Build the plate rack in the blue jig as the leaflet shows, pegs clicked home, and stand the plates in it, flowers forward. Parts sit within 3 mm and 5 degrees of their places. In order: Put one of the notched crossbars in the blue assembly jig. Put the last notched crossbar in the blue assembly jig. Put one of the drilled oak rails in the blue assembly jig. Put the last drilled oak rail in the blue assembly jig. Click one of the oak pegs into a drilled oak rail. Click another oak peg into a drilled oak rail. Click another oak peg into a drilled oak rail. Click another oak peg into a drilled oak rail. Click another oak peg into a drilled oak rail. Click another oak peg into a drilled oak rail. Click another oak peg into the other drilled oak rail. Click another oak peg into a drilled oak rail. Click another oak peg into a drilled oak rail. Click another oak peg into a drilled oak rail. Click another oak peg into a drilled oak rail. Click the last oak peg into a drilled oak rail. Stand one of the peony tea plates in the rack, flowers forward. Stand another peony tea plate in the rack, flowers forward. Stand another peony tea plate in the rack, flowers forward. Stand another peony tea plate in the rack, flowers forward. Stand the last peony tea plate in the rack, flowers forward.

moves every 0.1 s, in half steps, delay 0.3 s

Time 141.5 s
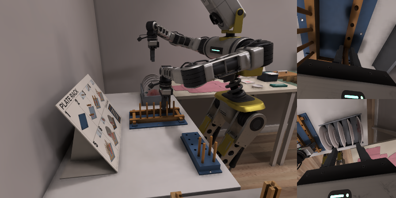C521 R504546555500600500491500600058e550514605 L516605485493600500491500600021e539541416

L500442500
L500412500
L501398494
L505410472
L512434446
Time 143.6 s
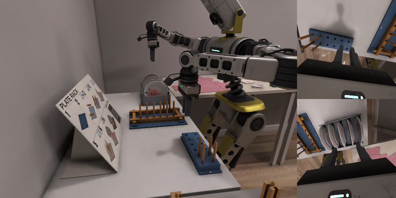C521 R504546555500600500491500600058e550514605 L533579409498600501490499600021e590527362

L515518430
L507530467
L502524492
L501508497
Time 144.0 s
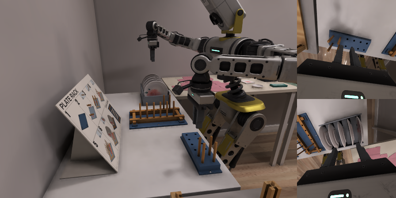C521 R504546555500600500491500600058e550514605 L538580386500600501490499599021e606526359

hold
hold
hold
hold
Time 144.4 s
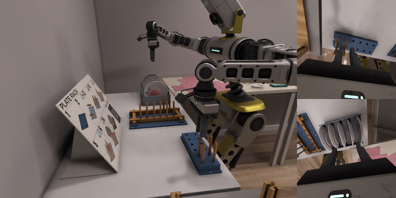C521 R504546555500600500491500600058e550514605 L539584381500600501490499599021e608527359

L498500501
hold
L498500501
hold
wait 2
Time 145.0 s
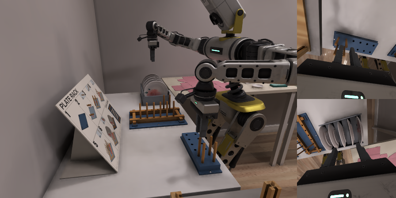C521 R504546555500600500491500600058e550514605 L539584381500600500490500599021e608527359

L500524500500502500500
L500552500
L499578498
L497586499
L500574500
L500550500e488504501
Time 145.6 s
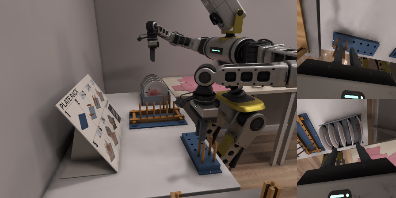C521 R504546555500600500491500600058e550514605 L539589381500600500490500600021e607527359

L500524500
L498506501498500501500
hold
L503500501500500500479
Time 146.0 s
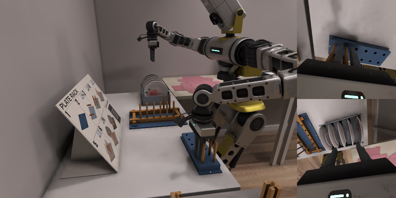C521 R504546555500600500491500600058e550514605 L539604381500600501490500600021e605530359

L502500499
hold
L498500501
L498496501
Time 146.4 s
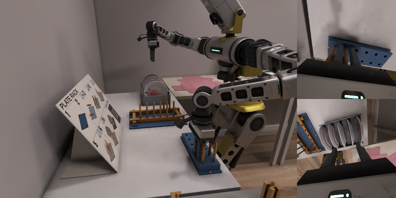C521 R504546555500600500491500600058e550514605 L539605381500600500490500600019e605530359

L498472501
L498444501
L499416503
L498400508
L492400524
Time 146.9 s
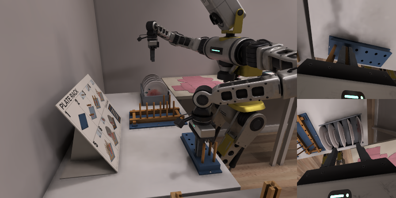C521 R504546555500600500491500600058e550514605 L539603381500600500490500600008e605529359

L485410546
L477436573
L470464592
L467486602e414494515
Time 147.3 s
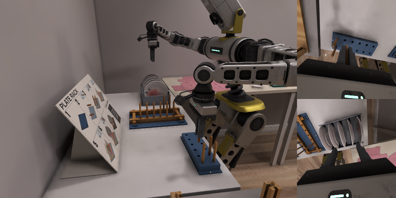C521 R504546555500600500491500600058e550514605 L538584384499600500490500600008e606526359

L466498604
L469502605
L469502605
L466500604
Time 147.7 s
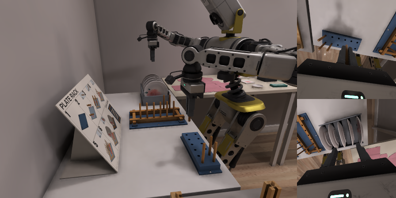C521 R504546555500600500491500600058e550514605 L533574399500600500490500600008e592525361

L466500604
L468500606
L466500604e417494570
L466500604e423492576
